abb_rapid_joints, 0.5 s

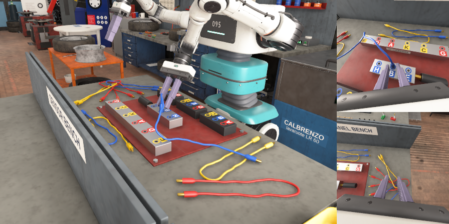R joints 98 85 -66 117 89 -97 36, 433 -416 1138, 45 -4 -89, -8 -100 0, 30. L joints 116 -8 -118 118 75 -82 148, 396 12 946, 59 21 -78, 36 -93 2, 25. Torso joints 385. Base. Camera 896 838 1342, -49 -77 -41, -85 53 1
T_ROB_R: MoveAbsJ [98.2,84.7,-66.2,117.2,89.1,-96.7,36.3], vmax, fine, tool0;
T_ROB_R: g_MoveTo 30.1;
T_ROB_L: MoveAbsJ [115.8,-8.2,-118.3,117.8,75.3,-81.7,148.1], vmax, fine, tool0;
T_ROB_L: g_MoveTo 25.2;
Set_torso [385.2];
Set_base [0.0,0.0,0.0];

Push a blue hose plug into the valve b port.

T_ROB_R: MoveAbsJ [98.3,84.5,-66.2,117.2,89.0,-96.9,36.5], vmax, fine, tool0;
T_ROB_L: MoveAbsJ [122.4,-2.5,-107.2,123.2,85.4,-84.2,141.3], vmax, fine, tool0;
T_ROB_L: g_MoveTo 16.2;
Set_base [-0.1,0.0,0.0];
